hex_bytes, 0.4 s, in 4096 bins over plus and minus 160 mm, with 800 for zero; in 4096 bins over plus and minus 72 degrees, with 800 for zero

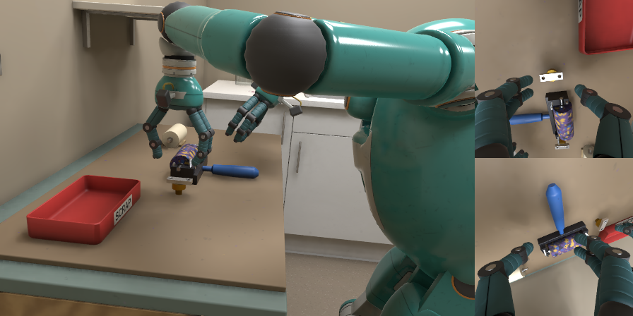R 19 210 887, -55 83 -13, -23 -30 -93, 64, tips 0 -41 146, 12 40 147, -12 40 147. L -98 220 736, 1 100 1, -96 1 27, 65, tips 0 42 145, 12 -40 147, -12 -41 147. Base. Camera 309, 2 29 96, 100 -7 0

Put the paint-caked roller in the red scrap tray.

46651E8997E2835AC47A480080080080080080080080080064F8797D780775F7A279F800800800800800800800800800800800800
